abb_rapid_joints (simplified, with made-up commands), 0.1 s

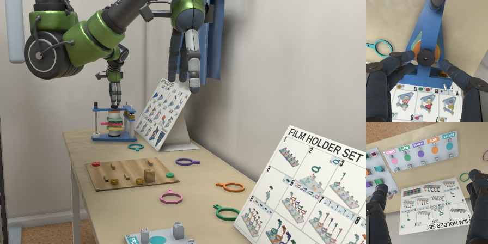R joints 38 -4 135 -35 -105 -137, 301 -469 401, 0 1 -100, 14 99 1, 126, tips 0 -75 146, 12 74 147, -12 74 147. L joints 50 13 75 -29 -61 -128, 374 642 175, 0 -2 -100, -6 100 -2, 40, tips 0 29 145, 12 -27 146, -12 -28 147. Torso joints 840. Base. Camera 47 -1145 481, 34 91 -22, 94 -34 3
T_ROB_R: MoveAbsJ [38.1,-4.3,135.3,-35.1,-105.5,-137.5], v10, fine, tool0;
T_ROB_R: g_MoveTo 126.1;
T_ROB_R: Set_thumb [0.0,-74.9,145.6];
T_ROB_R: Set_index [11.5,73.7,146.7];
T_ROB_R: Set_middle [-11.5,73.7,146.7];
T_ROB_L: MoveAbsJ [50.1,13.0,75.1,-29.5,-61.0,-128.5], v10, fine, tool0;
T_ROB_L: g_MoveTo 39.5;
T_ROB_L: Set_thumb [0.0,29.0,145.3];
T_ROB_L: Set_index [11.5,-27.4,146.1];
T_ROB_L: Set_middle [-11.5,-27.9,146.9];
Set_torso [840.0];
Set_base [0.0,0.0,0.0];

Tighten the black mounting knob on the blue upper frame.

T_ROB_R: Set_thumb [0.0,-74.8,145.6];
T_ROB_R: Set_index [11.5,73.6,146.8];
T_ROB_R: Set_middle [-11.5,73.6,146.8];
T_ROB_L: MoveAbsJ [48.8,16.2,68.8,-36.5,-68.4,-109.7], v300, fine, tool0;
T_ROB_L: g_MoveTo 39.4;
T_ROB_L: Set_thumb [0.0,29.2,145.4];
T_ROB_L: Set_index [11.5,-27.1,146.1];
T_ROB_L: Set_middle [-11.5,-27.8,146.9];
Set_base [-0.1,0.0,0.0];
